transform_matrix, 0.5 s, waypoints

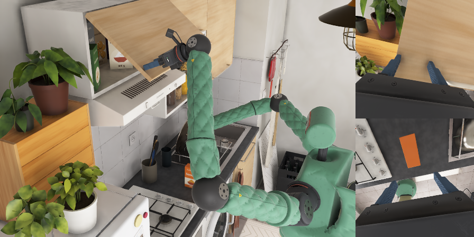R 853 -264 265, 0 0 -100, 18 -98 0, 95. L 626 475 1110, 90 16 -42, 18 -98 0, 70. Camera -254 1513 1524, 53 -73 -43, -81 -59 0
right matrix: 0.984 0.176 0.002 0.853 0.176 -0.984 -0.001 -0.264 0.002 0.002 -1.000 0.265; gripper: 0.095
left matrix: 0.408 0.179 0.895 0.626 0.077 -0.984 0.161 0.475 0.910 0.003 -0.415 1.110; gripper: 0.070

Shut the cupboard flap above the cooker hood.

right matrix: 0.986 0.169 -0.002 0.853 0.169 -0.986 0.000 -0.265 -0.002 0.000 -1.000 0.265
left matrix: 0.407 0.172 0.897 0.711 0.072 -0.985 0.157 0.492 0.911 0.001 -0.413 1.031
